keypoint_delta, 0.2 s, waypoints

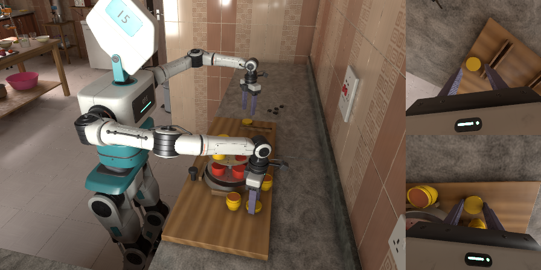R 181 786 804, 0 100 1, -39 1 -92, 57. L 245 726 1474, 0 100 0, 46 0 -89, 69. Base. Camera 832, -1 51 86, 100 1 0

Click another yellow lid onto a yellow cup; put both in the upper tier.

R500480500496500491504500509 L499500500501500500502500500 B500500500
